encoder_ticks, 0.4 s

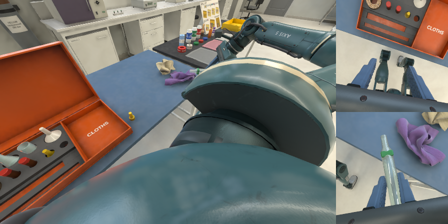R joints 81 133 -83 102 -61 69 110, 207 -606 151, 48 15 -86, 54 -83 16, 23. L joints 126 34 -89 109 -60 99 -103, 360 104 314, 9 1 -100, 0 -100 -1, 60. Torso joints 377. Base. Head -55 50. Camera 73 -63 451, 37 -53 -77, -82 -57 0
2974,3557,1099,3213,1356,2833,3303,23,3484,2436,1032,3290,1370,3172,878,60,377,0,0,2048,1423,2616

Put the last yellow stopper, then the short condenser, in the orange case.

2973,3555,1099,3212,1355,2833,3303,18,3483,2435,1032,3288,1370,3171,878,60,377,9,59,1893,1423,2616
